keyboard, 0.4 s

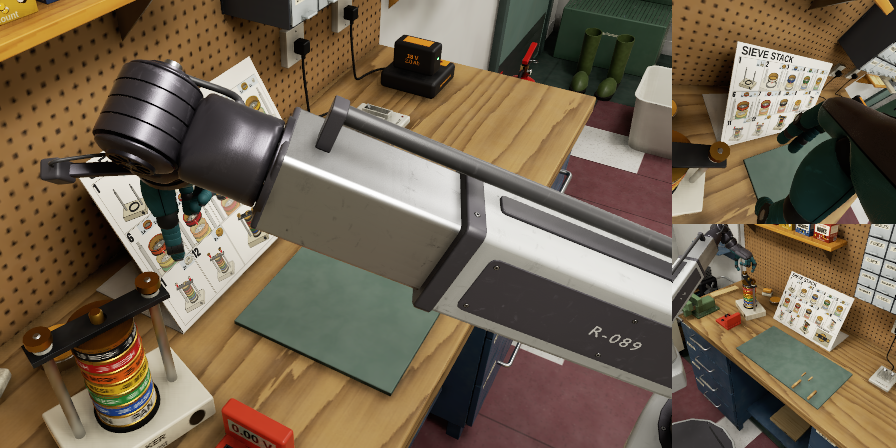R -171 457 544, 0 100 0, -13 0 99, 59, tips 15 10 122, 24 85 123, 6 84 123, -9 32 79, -18 32 70. Base. Camera 794, 0 64 77, 100 0 0

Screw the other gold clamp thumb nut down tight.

> d6 r5 s2 q1
